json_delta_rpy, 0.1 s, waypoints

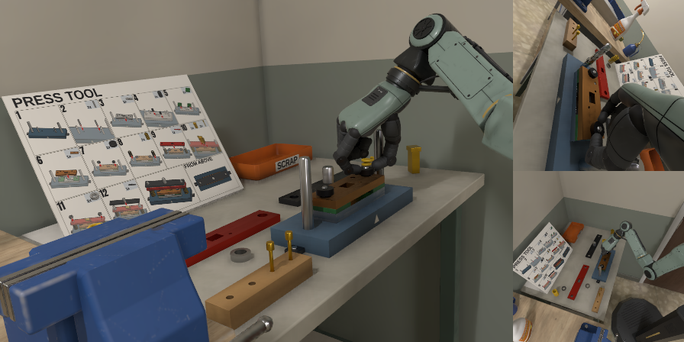R 503 184 71, 25 7 -97, -27 96 0, 12, tips 23 33 128, 24 76 130, 8 52 85, -13 48 76. Base. Camera -358 383 306, 97 0 -24, -2 -100 -8

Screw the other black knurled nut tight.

{"arm": {"position": {"x": -0.6, "y": -0.7, "z": -0.4}, "rotation": {"roll": 0.0, "pitch": 0.2, "yaw": -7.0}, "grip": 0.00, "thumb": {"thumb_x": 0.8, "thumb_y": 16.5, "thumb_z": -6.2}, "index": {"index_x": 2.7, "index_y": -17.2, "index_z": -8.1}, "middle": {"middle_x": 0.0, "middle_y": 0.1, "middle_z": -6.6}, "ring": {"ring_x": 0.0, "ring_y": 1.1, "ring_z": -4.8}}}
